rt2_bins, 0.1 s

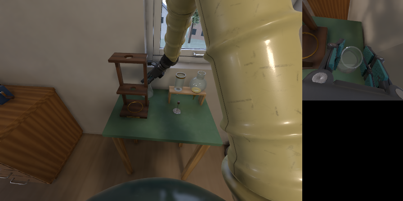R 811 -97 928, 32 56 -76, 87 -49 0, 47. Camera 133 -14 1360, 73 -12 -67, -17 -99 0

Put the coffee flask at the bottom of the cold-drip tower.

0 128 128 130 128 128 128 156
